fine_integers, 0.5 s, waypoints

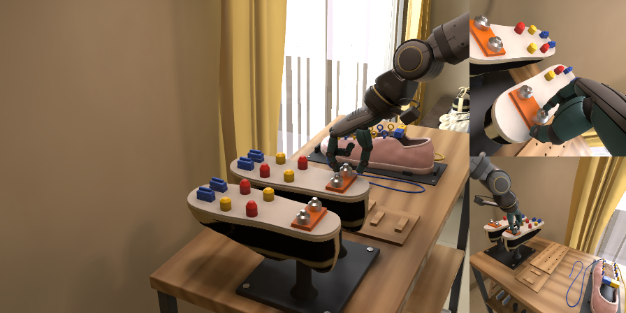R 479 51 181, -1 -1 -100, 96 28 -1, 16, tips 13 20 105, 13 60 105, 5 36 62. Base. Camera 169 875 612, 50 -76 -42, -85 -53 -6
47866,5066,18135,-18809,-25115,194,1576,1307,1954,10477,1277,5956,10536,542,3623,6200,0,0,0

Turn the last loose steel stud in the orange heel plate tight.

48039,5230,18239,-3384,-31222,28,1666,1307,1854,10477,1274,5862,10533,539,3608,6150,-9,5,1
